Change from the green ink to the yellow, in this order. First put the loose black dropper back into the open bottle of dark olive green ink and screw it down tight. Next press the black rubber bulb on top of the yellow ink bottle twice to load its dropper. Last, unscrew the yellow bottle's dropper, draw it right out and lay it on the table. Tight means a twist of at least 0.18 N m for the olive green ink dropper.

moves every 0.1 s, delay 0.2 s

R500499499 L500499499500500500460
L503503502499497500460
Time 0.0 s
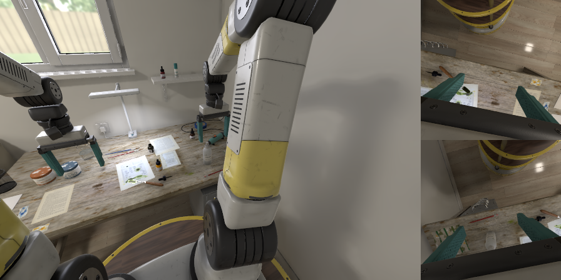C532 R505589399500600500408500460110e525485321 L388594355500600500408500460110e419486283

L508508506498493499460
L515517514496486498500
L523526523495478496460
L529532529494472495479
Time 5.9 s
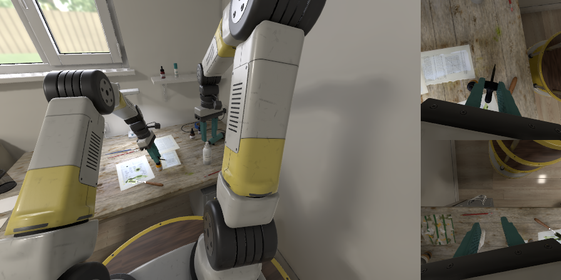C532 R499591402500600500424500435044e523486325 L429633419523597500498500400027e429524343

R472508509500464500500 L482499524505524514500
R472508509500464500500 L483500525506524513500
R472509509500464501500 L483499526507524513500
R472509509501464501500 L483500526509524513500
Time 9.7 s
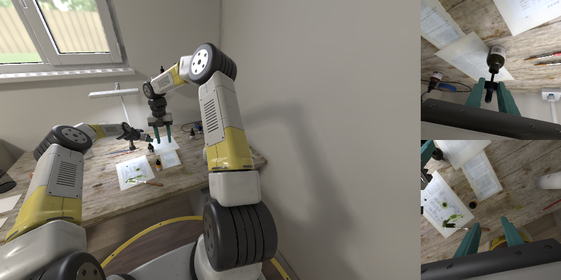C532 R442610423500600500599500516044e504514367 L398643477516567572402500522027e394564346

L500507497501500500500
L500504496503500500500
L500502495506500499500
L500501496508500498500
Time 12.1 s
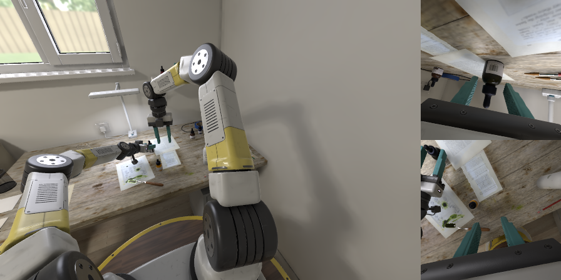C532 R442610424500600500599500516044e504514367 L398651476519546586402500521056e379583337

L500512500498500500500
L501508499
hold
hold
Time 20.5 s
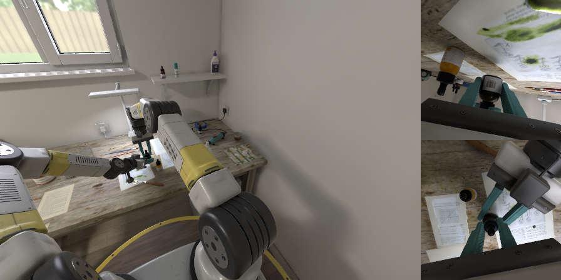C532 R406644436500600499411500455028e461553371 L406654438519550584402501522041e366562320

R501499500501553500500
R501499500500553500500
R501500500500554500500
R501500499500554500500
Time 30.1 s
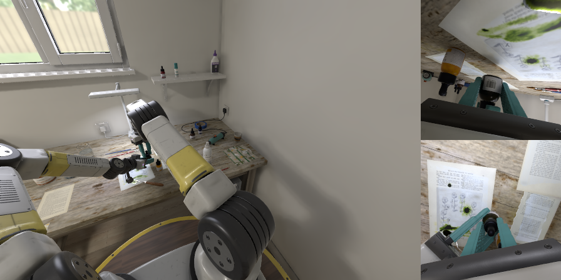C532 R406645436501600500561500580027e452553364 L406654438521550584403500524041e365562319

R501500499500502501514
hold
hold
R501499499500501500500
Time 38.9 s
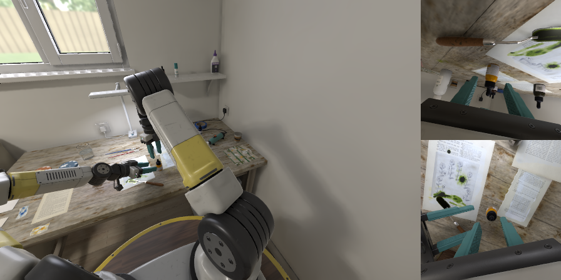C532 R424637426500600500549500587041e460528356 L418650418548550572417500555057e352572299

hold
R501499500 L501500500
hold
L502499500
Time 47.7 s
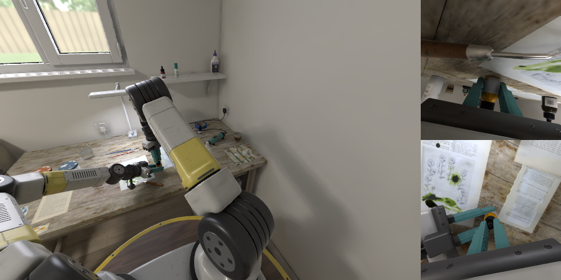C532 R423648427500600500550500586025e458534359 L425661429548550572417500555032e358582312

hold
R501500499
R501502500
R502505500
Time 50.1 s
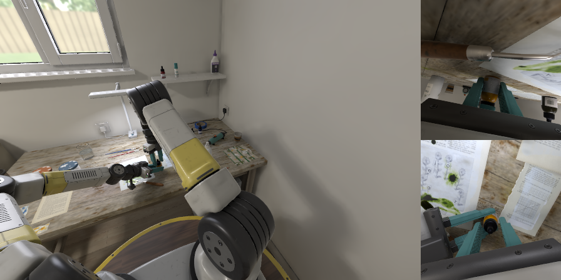C532 R424652427500600500550500586037e457537360 L425661429548550572417500555032e358583312

R501499499500500500463
hold
hold
hold
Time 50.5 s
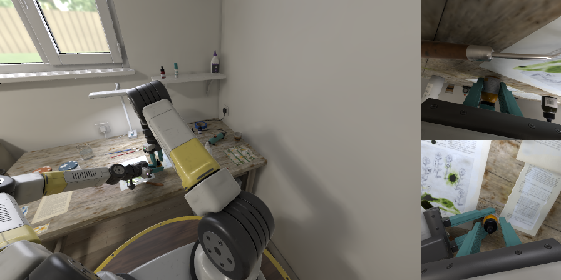C532 R423652427500600500550500586037e457537360 L425661429548550572417500555032e358583312

R501499500500499501500
R501499500500482501500
R502499499500461500500
R502499499500450500500 L501499499500501500500
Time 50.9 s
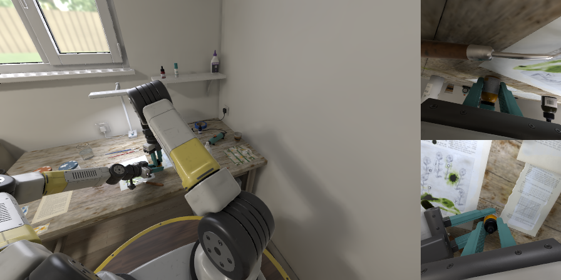C532 R423652427500600500547500588027e457537360 L425661429547550573416500555032e358582312

R502499499500447500500 L501499499
R501499500500447501500
R501499500500447501500e517503514
R501499500500448501500e517504514
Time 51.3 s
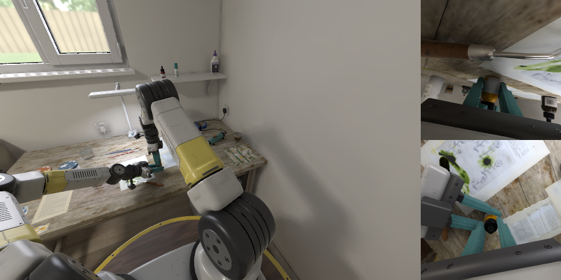C532 R425650428501600500485500599027e464534364 L426660430547550572416500555032e360580313

R501499500500448501500
R501499499499448501500
R501499499499448501500
R501499499499448501500
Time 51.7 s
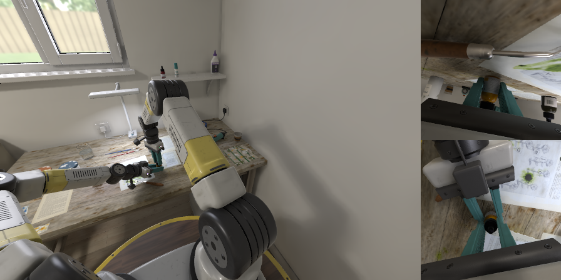C532 R425650428501600501413500549027e470534369 L426660430547551572416500555032e360579314

R501499499499448501500
R501499499499448501500
R501499499499448501500
R501499499499448500500
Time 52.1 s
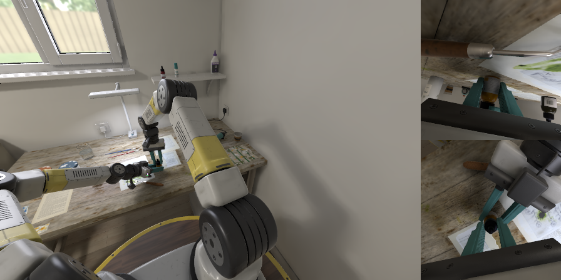C532 R425650428501600501404501473027e476535372 L426660430547551572416500555032e360578314

R501499499499448500500
R501499499499448500500 L501499499
R501499499499448500500e514514512
R501499499499448500500e514515512
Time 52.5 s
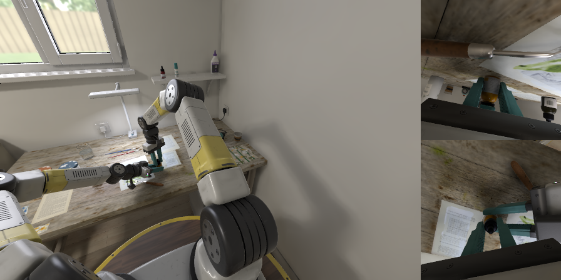C532 R425650428501600501452501412027e481537376 L426660430547551572416501555032e360579314

R501499499498448500500e511514510
R501499499499448500500
R501499499499448500500
R501499499499448500500
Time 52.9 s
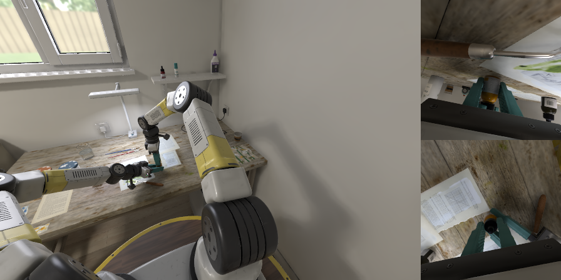C532 R425650428500600501529501404027e487540380 L426660430548551572416501555032e360579313

R501499499499448499500
R501499499499448499500
R501499499499447500500
R501499499500447500500
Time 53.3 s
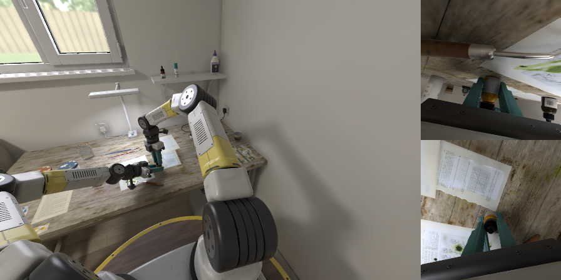C532 R425650428500600501589500454027e491543382 L426660430548550572416501555032e360580313

R501499499500449499500e506515507
R501499499500466499500e503513505
R501499499500487500500
hold
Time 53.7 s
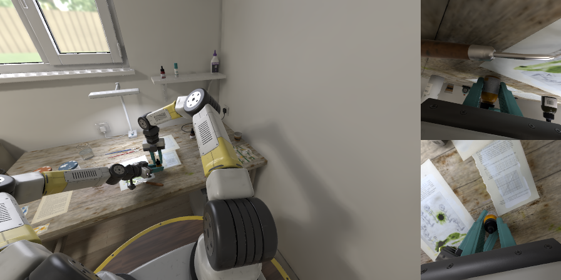C532 R425650428500600500596500527027e495548385 L426660430548550572416501555032e360580313

hold
R501499499500500499510
R501499499500500499509
hold
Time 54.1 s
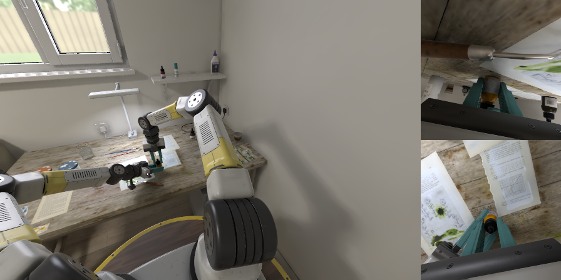C532 R425650428500600500595500532027e496548385 L426660430548550572416500555032e360580313

hold
R501499499500501500500
R501500499500515500500
R501500500500535500500
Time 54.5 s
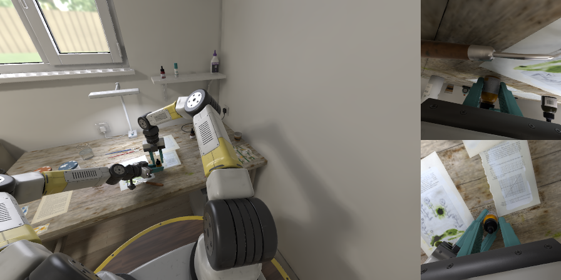C532 R425649428500600500595500532036e495548385 L426660430548550572416500555032e360580313

R500499499500546500500
R500499499500548500500
R501499499500548500500
R501499499500549500500
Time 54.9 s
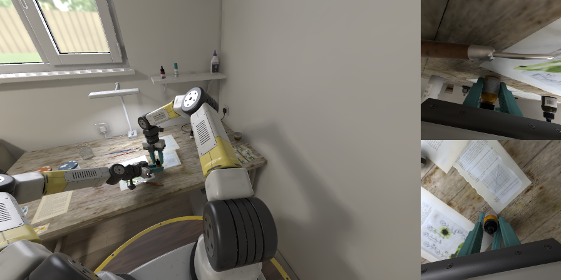C532 R425650428500600500599500489036e493546384 L426660430548550572416500555032e360580313

R501499499500549500500
R500499499500549500500
R501499499500549500500e492498496
R500499499500548500500
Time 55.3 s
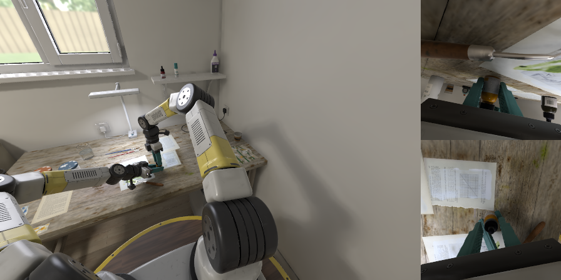C532 R425650428500600500558500419036e489542381 L426660430548550572416500555032e360580313

R501499499500548500500
R501499499500549500500
R501499499500549500500
R501499499500548500500
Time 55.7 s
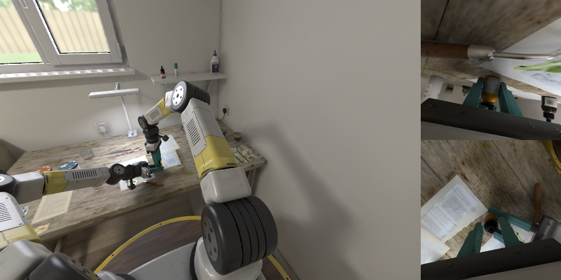C532 R425650428500600500498500400036e486539379 L426660430548550572416500555032e360580313

R501499500501549500500
R501499500500548500500
R500499499500534500500
R501499499500514500500
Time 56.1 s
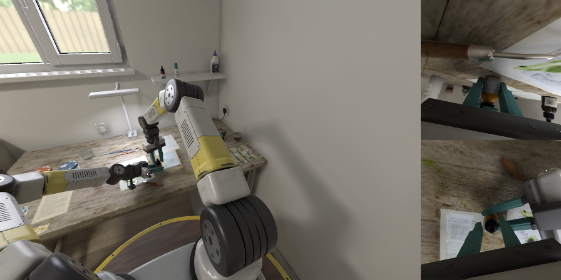C532 R425650428500600500430500429036e481536375 L426660430548550572416500555032e360580313

hold
hold
hold
hold
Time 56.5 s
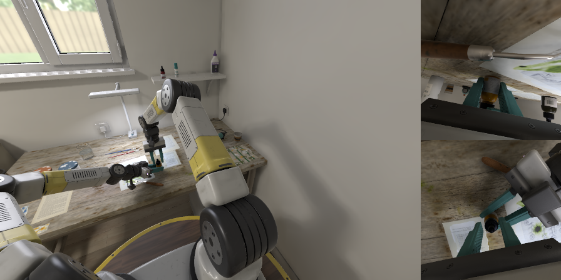C532 R425649428500600500412500453036e478535374 L426660430548550572416500555032e360580313

hold
R500500499
hold
hold
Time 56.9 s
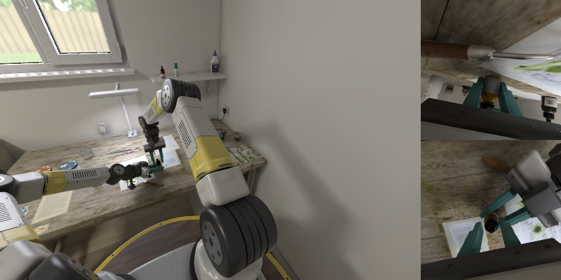C532 R425650428500600500412500453036e478536374 L426660430548550572416500555032e360580313

R501499499
R501499499500500500464
hold
hold
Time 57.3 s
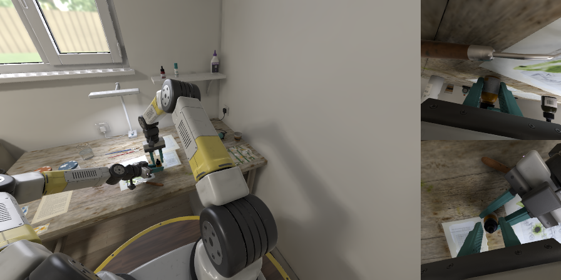C532 R425650428500600500412500453036e478536374 L426660430548550572416500555032e360580313

hold
hold
hold
R501499499500496500500
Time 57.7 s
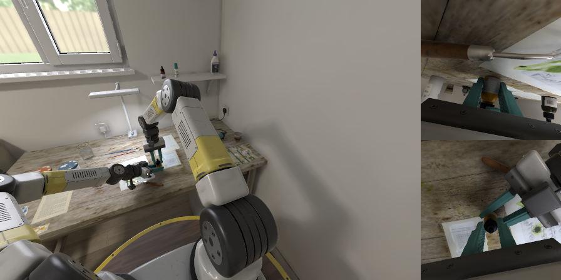C532 R425650428500600500412500453026e478536374 L426660430548550572416500555032e360580313

R501499499500478500500
R501499499500460500500e511508509
R501499499500454500500
R501499499500453501500
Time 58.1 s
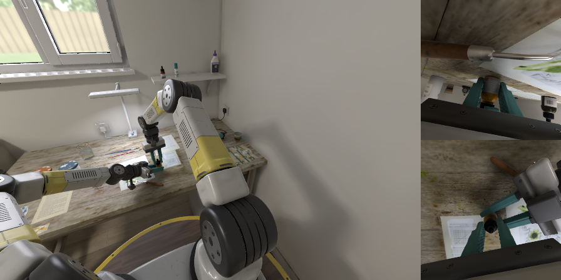C532 R425650428500600500425500434026e479536375 L426660430548550573416500555032e360580313

R501499499500452501500
R501499499500452501500
R501499499500453500500
R501499499500453500500
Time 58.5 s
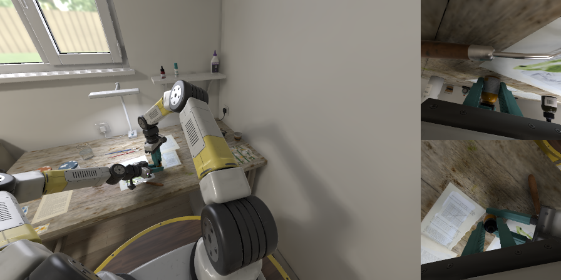C532 R425650428500600500488500401026e484538378 L426660430547550572416500555032e360579313

R501499499499452501500
R501499500499452501500
R501499500499453501500
R501499499500453501500e510513508
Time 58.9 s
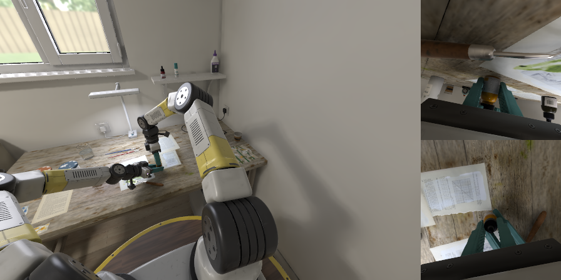C532 R425649428501600500557500418026e488541380 L426660430547551572416500555032e360579313

R501499499500452501500e510514508
R501498499499457501500
R500497499499475501500
R500497499500492500500
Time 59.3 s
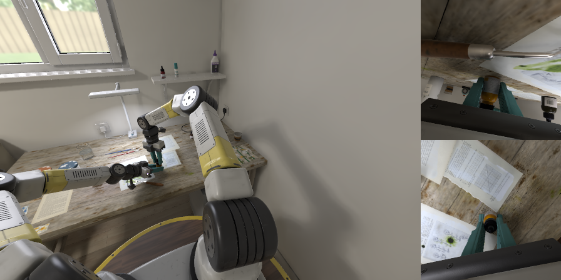C532 R425649428501600501597500475026e492545383 L426660430547551572416500555032e360579314

hold
hold
R501499499
R501498499500500500508
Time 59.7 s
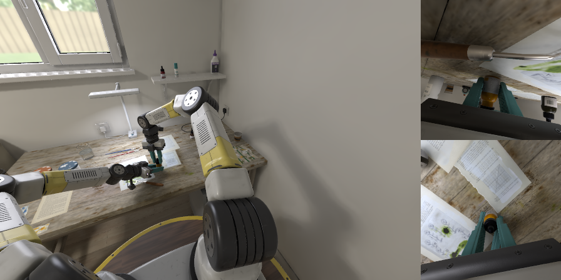C532 R425649428500600500599500489026e493546384 L426660430548550572416500555032e360580313

R501494499
R501489499
R501480499
R501472499
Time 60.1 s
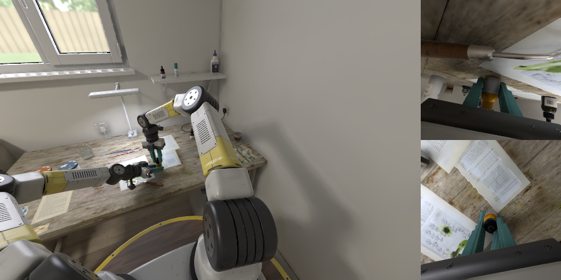C532 R425647428500600500599500489026e494545384 L426660430548550572416500555032e360580313

R502470499498503500500
R504475497496508501508
R508487496493516502500
R512498495490523503500
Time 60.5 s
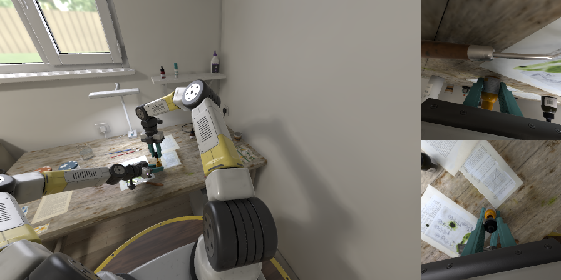C532 R425636428500600498599500486027e495540382 L426660430548550572416500555032e360580313

R514504493488527505500
R514506493487529506500
R513506494487530508500
R513506495489531509500e537506506
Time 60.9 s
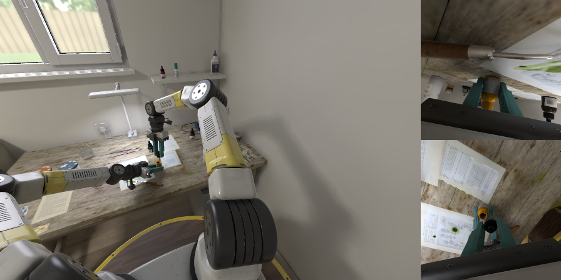C532 R430635426491598485588500452027e501540383 L426660430548550572416500555032e360580313

R513505495490531511500
R512505496491530512500
R512505498493530513500
R512504498495530514500
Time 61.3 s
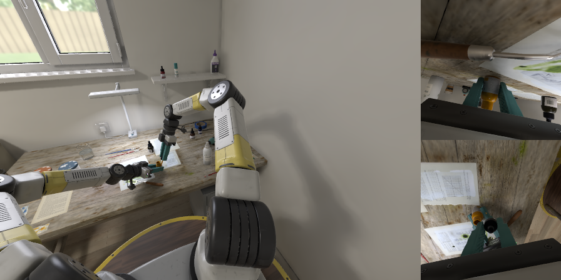C532 R436638424468592478556500417027e516541385 L426660430548550572416500555032e360580313

R512505499496530514500
R512506500497531514500
R513508500499531515500
R514509501502530515500
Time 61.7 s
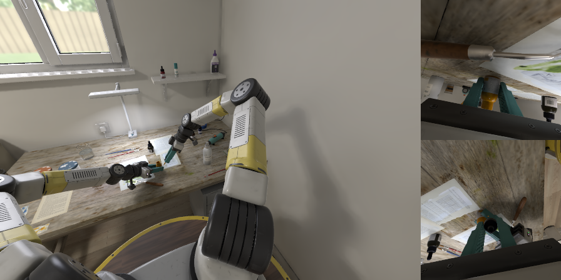C532 R441641424443581493513500401027e536539381 L426660430548550572416500555032e359580313

R514510503504530514500
R515510503505530514500
R516510503506530513500
R517509504507529512500
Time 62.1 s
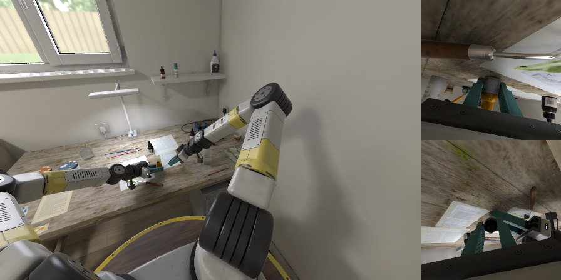C532 R446645424430567525467500406027e552541377 L426660430548550572416500555032e359580313

R515511503507525509500
R511513502506518506500
R507512501504510503500
R503509500502504501500
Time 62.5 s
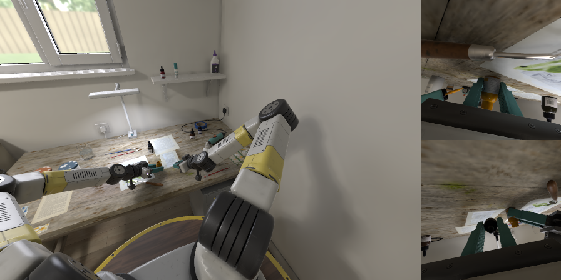C532 R453651425437552557433500426027e561555377 L426660430548550572416500555032e359580313

R500505499
hold
hold
hold
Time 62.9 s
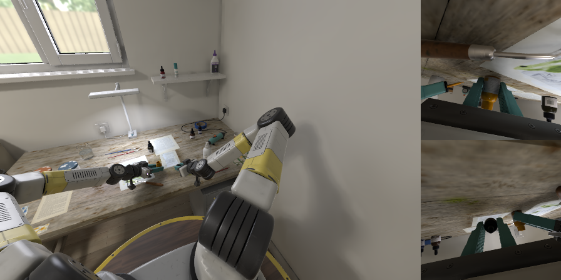C532 R454654426439549562428500430027e562563379 L426660430548550572416500555032e359580313

hold
hold
R500499500
hold
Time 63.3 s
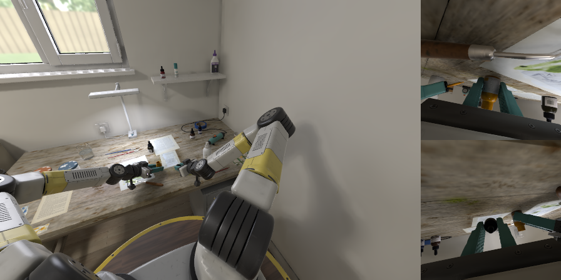C532 R454654426439550562428500430027e562563379 L426660430548550572416500555032e359580313

hold
hold
R500499499
Re502505500
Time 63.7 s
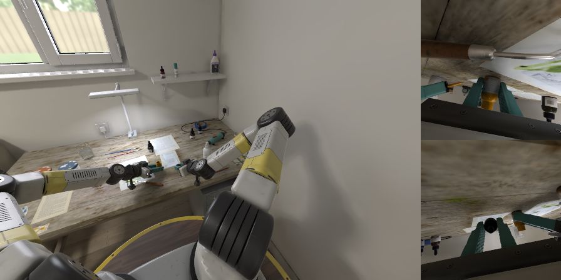C532 R454654426439550562429500430027e562563379 L426660430548550572416500555032e359580313

hold
R500500499
R499502499
R500505499
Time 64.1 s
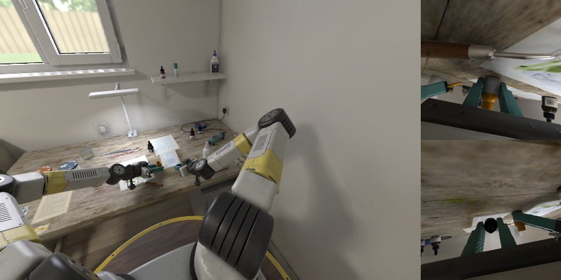C532 R454654426439550562428500430027e563564379 L426660430548550572416500555032e359580313

R501508499
R501508498
R502508497
R503506497
